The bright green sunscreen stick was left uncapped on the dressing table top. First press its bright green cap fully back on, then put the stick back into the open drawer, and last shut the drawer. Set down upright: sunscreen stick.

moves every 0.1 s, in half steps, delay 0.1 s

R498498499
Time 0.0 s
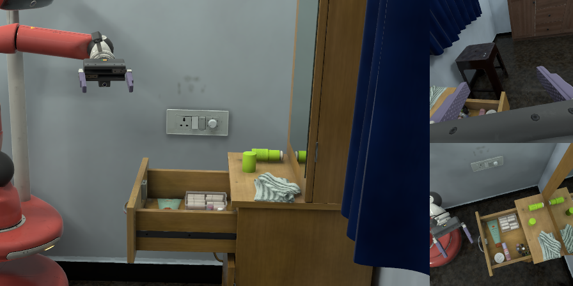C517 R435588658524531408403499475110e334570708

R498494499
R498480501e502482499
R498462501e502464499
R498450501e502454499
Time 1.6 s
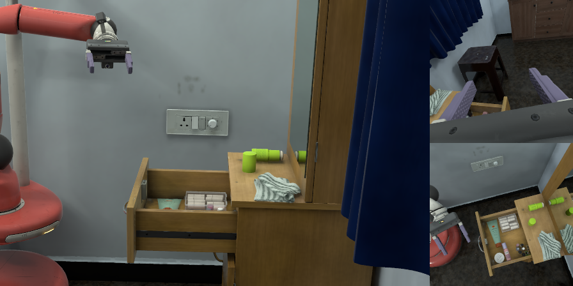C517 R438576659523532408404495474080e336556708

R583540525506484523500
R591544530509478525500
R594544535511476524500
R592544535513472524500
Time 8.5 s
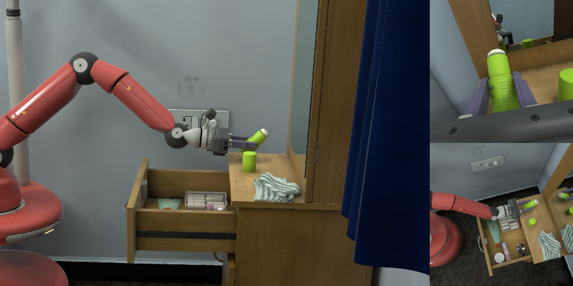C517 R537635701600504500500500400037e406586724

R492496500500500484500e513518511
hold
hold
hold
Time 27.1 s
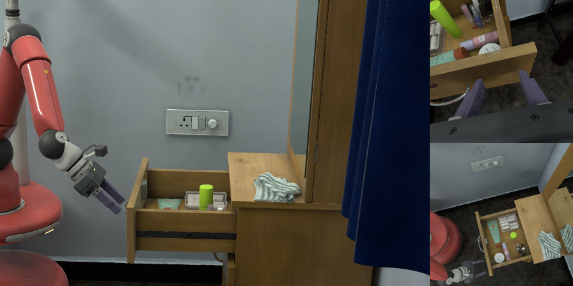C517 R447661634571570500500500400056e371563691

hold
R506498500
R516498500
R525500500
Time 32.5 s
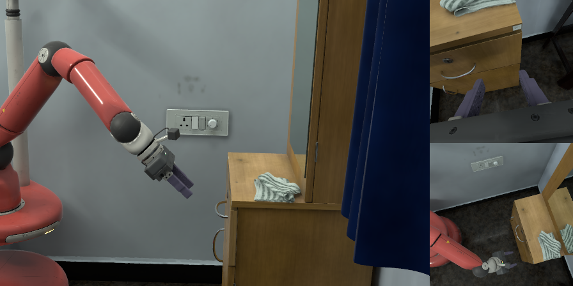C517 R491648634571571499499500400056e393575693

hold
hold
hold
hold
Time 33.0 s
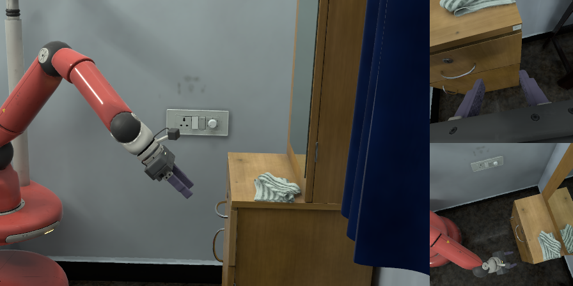C517 R491648634571571500499500400056e393575693

done
